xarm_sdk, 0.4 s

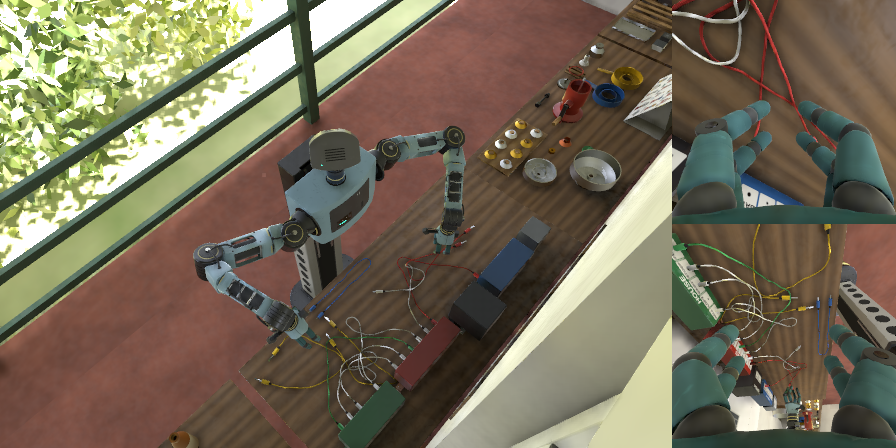R 298 -409 1137, 5 26 -96, -98 17 0, 88, tips 19 -52 131, 19 52 131, -19 52 131, -19 -52 131. L 368 257 890, -4 -4 -100, -64 77 0, 27, tips 19 21 131, 19 -21 131, -19 -21 131, -19 21 131. Base. Camera 780 -662 2594, -40 35 -85, 71 70 -5
right.set_servo_cartesian([297.7, -409.4, 1136.9, -179.9, 15.6, -100.0])
right.set_gripper_position(672)
right.move_thumb(18.8, -52.3, 131.3)
right.move_index(18.6, 52.2, 131.1)
right.move_middle(-18.6, 52.4, 131.2)
right.move_ring(-18.6, -51.9, 131.3)
left.set_servo_cartesian([368.0, 256.8, 890.3, -179.7, -3.1, -140.4])
left.set_gripper_position(202)
left.move_thumb(18.8, 21.4, 131.2)
left.move_index(18.6, -21.3, 131.5)
left.move_middle(-18.6, -21.5, 131.1)
left.move_ring(-18.6, 21.2, 131.0)
base.move(0.0, 0.0, 0.0)

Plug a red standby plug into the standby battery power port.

right.set_servo_cartesian([297.8, -409.2, 1136.9, -179.9, 15.5, -100.0])
right.set_gripper_position(673)
right.move_thumb(18.8, -52.8, 130.8)
right.move_index(18.6, 52.2, 130.8)
right.move_middle(-18.6, 52.6, 131.2)
right.move_ring(-18.6, -51.7, 131.4)
left.set_servo_cartesian([386.0, 331.9, 861.3, -179.8, -2.6, -112.2])
left.set_gripper_position(204)
left.move_thumb(18.8, 21.9, 131.6)
left.move_index(18.6, -21.4, 131.4)
left.move_middle(-18.6, -21.4, 131.2)
left.move_ring(-18.6, 21.1, 131.0)
base.move(0.2, 0.0, 0.0)
